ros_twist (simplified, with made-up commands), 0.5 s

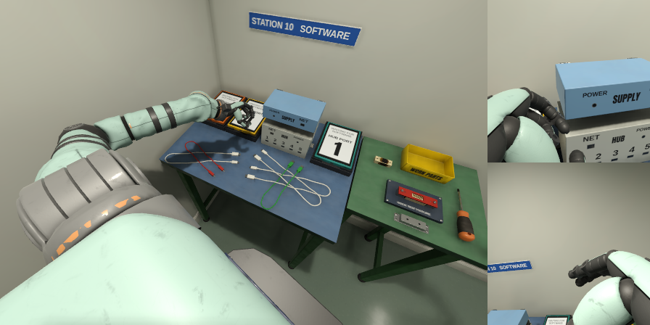R 428 -182 601, -1 84 -54, 100 5 5, 81, tips 13 -10 103, 18 89 104, 3 90 105. L 467 399 185, 31 -64 -71, -92 -40 -5, 13, tips 14 -22 90, 14 -57 91, 5 -37 62. Base. Head 43 52. Camera 69 53 658, 42 42 -80, 68 -73 -3

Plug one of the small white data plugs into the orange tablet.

right_twist: {linear: {x: 0.000, y: -0.001, z: -0.001}, angular: {x: 0.00, y: 0.00, z: 0.00}}
right_gripper: {position: 0.081}
right_thumb: {thumb_x: 0.000, thumb_y: 0.000, thumb_z: 0.000}
right_index: {index_x: 0.000, index_y: 0.000, index_z: 0.000}
right_middle: {middle_x: 0.000, middle_y: 0.000, middle_z: 0.000}
left_twist: {linear: {x: -0.185, y: 0.098, z: -0.241}, angular: {x: 0.06, y: 0.13, z: 0.38}}
left_gripper: {position: 0.013}
left_thumb: {thumb_x: 0.000, thumb_y: 0.000, thumb_z: 0.000}
left_index: {index_x: 0.000, index_y: 0.000, index_z: 0.000}
left_middle: {middle_x: 0.000, middle_y: 0.000, middle_z: 0.000}
cmd_vel: {linear: {x: 0.000, y: 0.000}, angular: {z: 0.000}}
head: {pan: 0.00, tilt: 0.00}
